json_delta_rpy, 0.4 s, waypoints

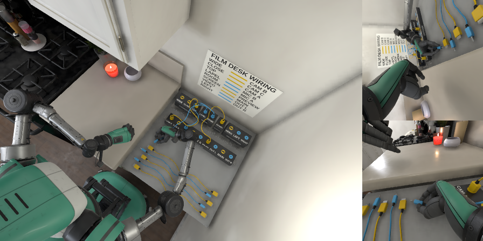R 545 -98 11, -62 26 -74, 38 92 1, 0, tips 18 36 122, 17 58 124, 6 43 72, -10 40 64, -21 39 57. L 478 36 134, 62 41 -68, -54 84 1, 10, tips 15 -30 124, 15 -65 125, 7 -44 74, -10 -40 66, -21 -39 59. Base. Camera 352 -287 1028, 34 13 -93, 56 -82 8

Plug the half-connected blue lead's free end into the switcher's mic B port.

{"right": {"position": {"x": 0.0, "y": 0.4, "z": 4.0}, "rotation": {"roll": 0.0, "pitch": 0.1, "yaw": -0.6}, "thumb": {"thumb_x": 0.9, "thumb_y": 25.6, "thumb_z": -11.0}, "index": {"index_x": 4.2, "index_y": -24.9, "index_z": -12.3}, "middle": {"middle_x": 0.0, "middle_y": 0.1, "middle_z": -4.8}, "ring": {"ring_x": 0.1, "ring_y": -0.1, "ring_z": -4.8}, "little": {"little_x": 0.4, "little_y": 0.6, "little_z": -3.5}}, "left": {"position": {"x": 0.3, "y": 0.2, "z": 0.8}, "rotation": {"roll": -0.3, "pitch": -0.6, "yaw": 0.2}, "thumb": {"thumb_x": 0.0, "thumb_y": -0.1, "thumb_z": 0.0}, "index": {"index_x": -0.2, "index_y": 0.0, "index_z": 0.0}, "middle": {"middle_x": -0.1, "middle_y": 0.0, "middle_z": -0.3}, "ring": {"ring_x": -0.1, "ring_y": -0.4, "ring_z": -0.6}, "little": {"little_x": -0.6, "little_y": -0.2, "little_z": -0.3}}, "base": {"forward": 0.0, "left": -0.3, "turn_left": 0.0}}
